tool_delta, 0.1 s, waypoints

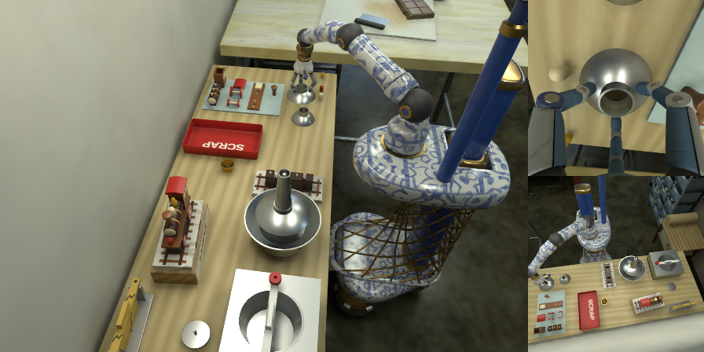R 169 1164 1613, 0 100 0, -89 0 46, 65, tips 0 -41 147, 35 20 147, -35 21 146. Base. Camera 1212, 0 74 67, 100 1 0

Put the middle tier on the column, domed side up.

R500501500500500500491t500504500i495497500m504498500 B500499500
